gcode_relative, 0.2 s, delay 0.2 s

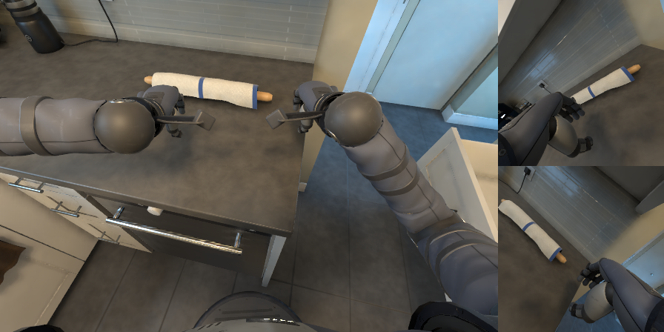R 519 -143 1026, 34 0 -94, 94 0 34, 42, tips 15 19 125, 21 76 125, 4 75 125, -13 76 122, -28 78 109. L 520 136 1027, 35 0 -94, -94 -1 -35, 42, tips 15 -18 124, 21 -75 125, 4 -75 126, -13 -76 122, -28 -77 109. Base. Camera 122 -4 1396, 58 -3 -81, -5 -100 0

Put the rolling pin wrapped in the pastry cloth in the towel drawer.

T1 G91 G1 X33.6 Y21.5 Z-3.8 A0.1 B1.5 C-2.3 S72.1
T1 M100 (thumb) -0.1 -15.1 0.0
T1 M100 (index) 0.0 15.1 0.0
T1 M100 (middle) 0.0 14.2 0.0
T1 M100 (ring) 0.0 12.6 0.0
T1 M100 (little) 0.9 11.3 -0.9
T2 G91 G1 X42.9 Y11.9 Z-4.1 A0.1 B1.6 C-2.6 S72.0
T2 M100 (thumb) -0.1 15.5 0.0
T2 M100 (index) 0.0 -15.0 0.0
T2 M100 (middle) 0.0 -14.1 0.0
T2 M100 (ring) 0.0 -14.0 0.5
T2 M100 (little) 0.5 -11.3 -0.9
